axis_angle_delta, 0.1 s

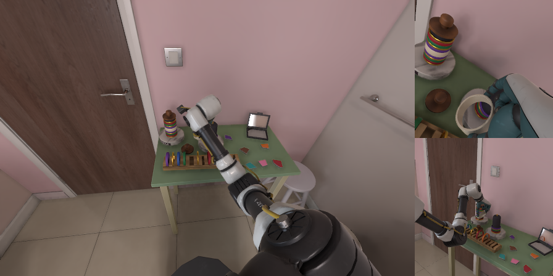R 544 -447 176, 4 3 -100, 79 -62 1, 42, tips 15 8 124, 15 86 125, 6 45 63, -10 42 56, -22 42 50. Head -41 38. Camera 91 -62 650, 55 -52 -66, -66 -75 4

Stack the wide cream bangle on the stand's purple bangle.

position: 0.5 -2.5 1.1; rotation: 0.79 -0.62 0.00 10.3; gripper: 2.7; thumb: 0.1 1.7 -0.1; index: 0.0 -1.6 -0.1; middle: 0.0 0.0 0.0; ring: 0.0 -0.1 0.1; little: 0.1 0.0 0.0
